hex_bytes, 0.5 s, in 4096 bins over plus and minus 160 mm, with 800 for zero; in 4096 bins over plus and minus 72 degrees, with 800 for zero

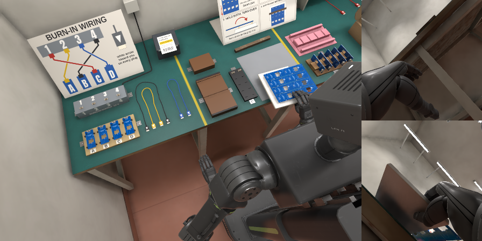R 421 902 512, -32 -2 95, -11 -99 -5, 12, tips 12 27 104, 16 52 105, 4 51 104, -10 49 101, -23 48 91. L 34 1131 271, -27 58 77, 20 82 -54, 79, tips 13 6 104, 18 -85 105, 4 -85 105, -10 -86 102, -23 -84 88. Base. Camera 1738, -8 91 41, 100 9 0

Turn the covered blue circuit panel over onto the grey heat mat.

81A7177FF7FA7F3830FFF8038197ED810861830800800800800800800800800800800800800800800800076800800800800800800800800800800800800800800800800800800
